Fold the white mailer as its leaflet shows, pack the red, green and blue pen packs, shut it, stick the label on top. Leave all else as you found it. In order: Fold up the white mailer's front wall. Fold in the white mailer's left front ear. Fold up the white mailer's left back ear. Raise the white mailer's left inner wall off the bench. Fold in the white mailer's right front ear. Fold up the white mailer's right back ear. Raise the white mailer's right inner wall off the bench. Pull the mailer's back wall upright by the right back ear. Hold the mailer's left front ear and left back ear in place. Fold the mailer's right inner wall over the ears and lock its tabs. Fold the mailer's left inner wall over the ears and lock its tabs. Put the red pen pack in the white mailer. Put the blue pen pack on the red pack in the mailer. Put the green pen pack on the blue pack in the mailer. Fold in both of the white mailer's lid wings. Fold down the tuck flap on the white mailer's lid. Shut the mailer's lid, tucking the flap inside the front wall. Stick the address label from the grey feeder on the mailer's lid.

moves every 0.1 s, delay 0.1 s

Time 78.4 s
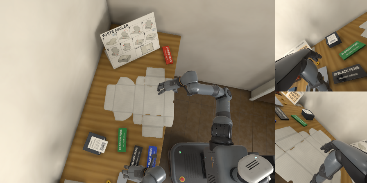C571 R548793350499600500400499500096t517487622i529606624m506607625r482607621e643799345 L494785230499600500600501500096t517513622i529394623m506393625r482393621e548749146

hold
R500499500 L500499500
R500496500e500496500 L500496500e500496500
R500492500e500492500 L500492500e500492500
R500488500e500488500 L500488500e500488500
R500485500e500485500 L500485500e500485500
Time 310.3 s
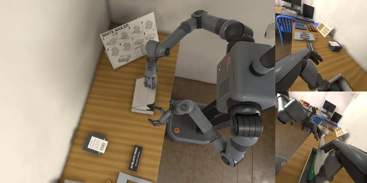C571 R524772364516599494468499405096t517487622i529606624m506607625r482607621e593729444 L522788307435564541538481591072t516497624i528409625m506409625r483409621e622759248

R515516498501500503500 L474494492478532489500t501513498i501488499m500487500r499491500e459482467
R515516499501499504500 L474495495477533488500r499494500e454479470
R515516498502499504500 L474495495478533488500r500496500e452476474
R515516497502500503500 L475495494478533488500e451473479
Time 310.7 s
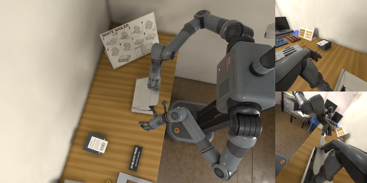C571 R530778363510599496468499405096t517487622i529606623m506607625r482607621e598731445 L512786304467586540574497567096t517513622i529394624m506393625r482395621e606750233

R513516497501500503500 L475495494478533488500e451471485
R511516498501500504500 L475495495478533488500e451471491
R509517499502500504500i500502499 L476496497478533488500e452472497
R509517499502500504500 L477498499479533489500
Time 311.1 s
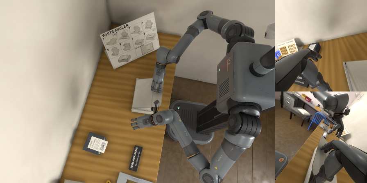C571 R535785362505600498468499405096t517487622i529605624m506607625r482607621e604733446 L502784301499599517597497525096t517513622i529394624m506393625r482393621e585738226

R509516499501500504500 L482501511485532491500
R510516499501500503500 L489505525492531491500
R508516499502500503500i500503499 L491507533496530492500
R506517499502500504500 L489507535497530492500
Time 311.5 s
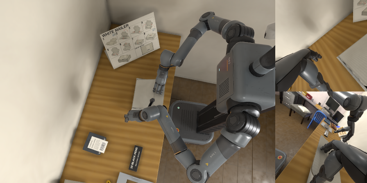C571 R539792362500600499467499405096t517487622i529605624m506607625r482607621e609735446 L496786307515599494596484479096t517513622i529394624m506393625r482393621e568731230

R505518499502499504500i500503499 L487508536497530492500
R505518499501499503500 L486508537497530492500
R506518499501500503500 L485508538497530492500
R505517499501500504500 L486509538497527493500
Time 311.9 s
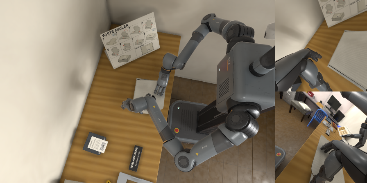C571 R540799362494600501468500405096t517487622i529607623m506607625r482607621e612738445 L490789322522595480575470441096t517513622i529394624m506393625r482393621e554729243

R504510499 L495517534498516496500
Ri500499500 L505527530498505498500
R500500500501500500500 L509531528498500499500
L509529526499499499500
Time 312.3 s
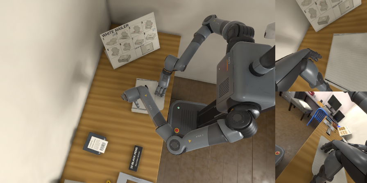C571 R542803361491600502468499405096t517487622i529607623m506607624r482607621e615740444 L489798337524593472559463429096t517513622i529394624m506393625r482393621e546730261

R500501500 L506518516
L502507505500500500500
hold
hold
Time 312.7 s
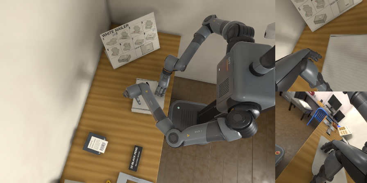C571 R542803361491600502468499405096t517487622i529607623m506607624r482607621e615740444 L491804342525592471559462429096t517513622i529394624m506393625r482393621e546733269

hold
hold
hold
hold
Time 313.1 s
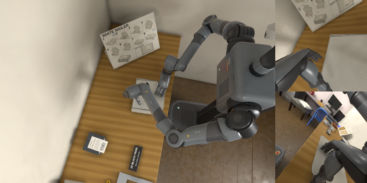C571 R542803361491600502468499405096t517487622i529607623m506607624r482607621e615740444 L491804342525592471559462429096t517513622i529394624m506393625r482393621e546733269

hold
hold
hold
hold
hold
hold
Rm500500501
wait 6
Rm500500499
hold
hold
hold
